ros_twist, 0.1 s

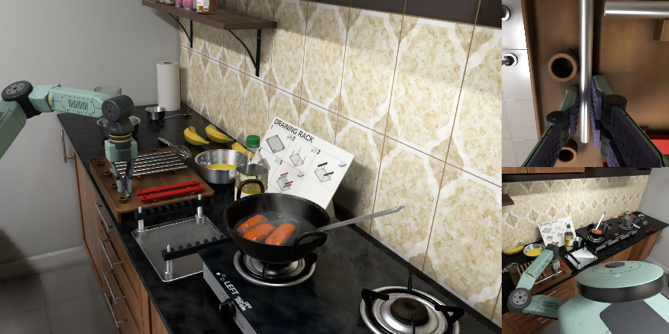R 642 7 58, 0 0 -100, 100 3 0, 11. Base. Camera 364 -1333 699, 43 81 -39, 89 -46 4

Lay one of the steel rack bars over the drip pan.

twist: {linear: {x: 0.000, y: 0.000, z: 0.000}, angular: {x: 0.00, y: 0.00, z: 0.00}}
gripper: {position: 0.006}
cmd_vel: {linear: {x: 0.000, y: 0.000}, angular: {z: 0.00}}
